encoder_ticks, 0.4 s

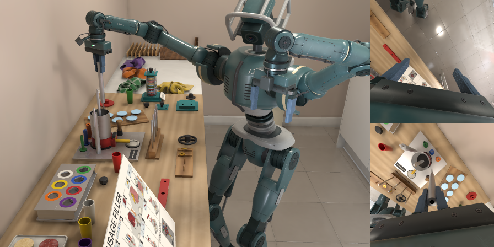R joints 134 57 -120 65 -73 107 -12, 475 -482 339, 0 -1 -100, 26 -96 1, 18. L joints -21 129 43 92 -52 102 -152, 401 338 389, 0 0 -100, 0 100 0, 110. Torso joints 408. Base. Camera 1255 896 826, -61 -66 -43, -74 68 1
3575,2697,678,2783,1213,3264,1915,18,1809,3516,2542,3097,1453,3214,322,110,408,0,0,2048

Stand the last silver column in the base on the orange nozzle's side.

3531,2763,641,2888,1199,3160,1948,0,1809,3516,2542,3097,1453,3214,322,110,408,0,0,2048
